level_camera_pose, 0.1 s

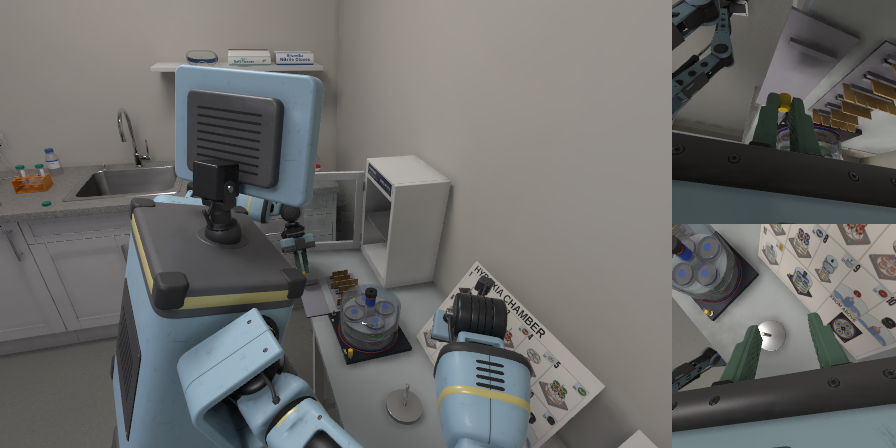R 257 558 531, 16 81 56, 96 1 -29, 50. L -98 763 1036, 22 86 -46, 92 -2 40, 13. Base. Camera 850, 1 49 87, 100 -2 0
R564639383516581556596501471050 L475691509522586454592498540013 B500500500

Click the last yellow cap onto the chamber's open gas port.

R564640383 L480689497527586456586499551007
